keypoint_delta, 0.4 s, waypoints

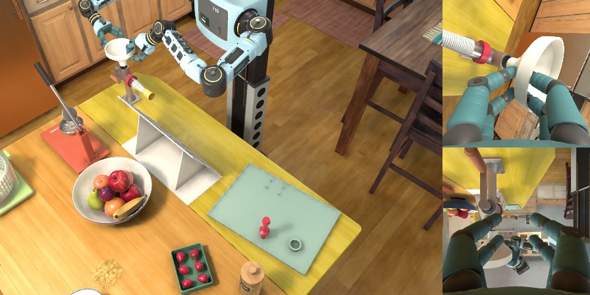R -468 1166 1563, 65 45 -62, 69 0 72, 38, tips 19 -27 131, 19 27 131, -19 27 131, -19 -28 131. L -362 1087 1390, -70 69 19, -67 -73 18, 0, tips 18 7 129, 19 -5 130, -19 -5 130, -19 7 130. Base. Camera 1360, 1 77 63, 100 -1 0

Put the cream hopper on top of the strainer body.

R500500500503500503497500497t500500500i500500500m500500500r500500500 L500511500t501473482i499541460m499541460r499459462
